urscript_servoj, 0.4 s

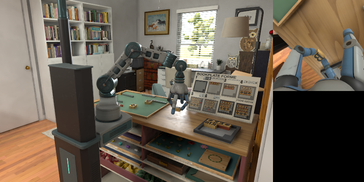R joints -44 106 33 82 0 66 20, 390 -275 97, 0 1 -100, 15 -99 -1, 30, tips 0 -24 157, 105 0 152, 0 25 157, -105 0 152. Torso joints 593. Base. Camera -655 -725 500, 78 57 -26, 59 -81 -1
servoj([-0.7754, 1.8520, 0.5689, 1.4345, -0.0046, 1.1470, 0.3443])
rq_move(207)
set_thumb([0.000, -0.024, 0.157])
set_index([0.105, 0.000, 0.152])
set_middle([0.000, 0.025, 0.157])
set_ring([-0.105, 0.000, 0.152])
set_torso([0.593])
set_base([0.000, 0.000, 0.0000])

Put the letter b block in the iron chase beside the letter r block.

servoj([-0.4724, 1.6550, 0.7169, 1.1873, -0.0025, 1.2348, 0.9580])
rq_move(231)
set_thumb([0.000, -0.019, 0.155])
set_middle([0.000, 0.019, 0.155])
set_base([0.000, 0.000, -0.0001])
